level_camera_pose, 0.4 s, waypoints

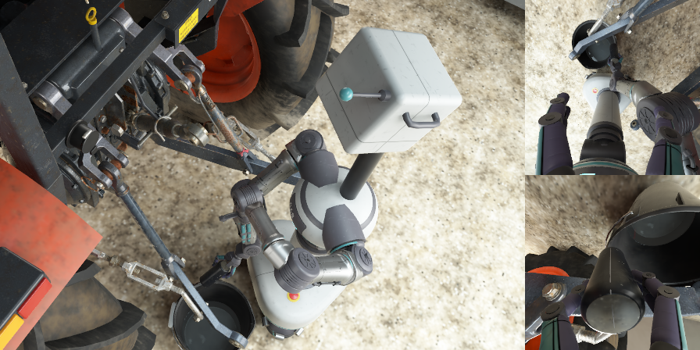R 77 1844 591, -55 79 -28, 74 30 -61, 38, tips 0 -26 95, 8 23 97, -8 24 97. L 115 1429 592, 0 100 0, -27 0 96, 83, tips 0 50 96, 8 -49 97, -8 -49 97. Camera 2223, 11 88 46, 99 -12 0
R519961398445579472574530439038t500500500i500500500m500500500 L529857398500600500473500596083t500500500i500500500m500500500

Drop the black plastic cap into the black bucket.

R527966380467586461584508446023t500537480i500468486m500466485
